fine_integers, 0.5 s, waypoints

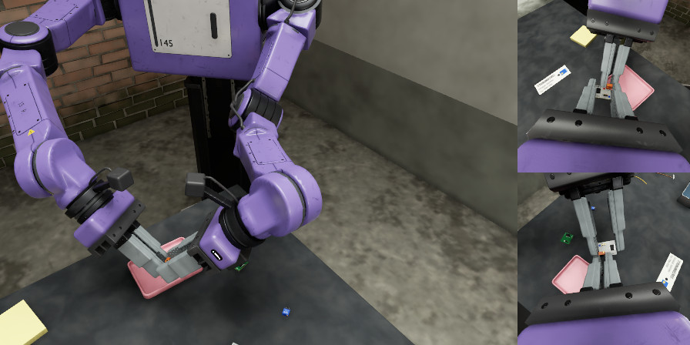R 650 113 80, 13 71 -69, 98 0 20, 9. L 657 141 96, 14 -76 -63, -98 0 -21, 29. Camera 1002 345 577, -76 -16 -63, -20 98 -1
65019,11264,8023,-17268,-18836,-9352,881,65652,14122,9565,16718,-18416,9997,2938

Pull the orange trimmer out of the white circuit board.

64843,10886,8741,-17276,-18842,-9343,0,65653,14122,9599,16711,-18411,10020,1959
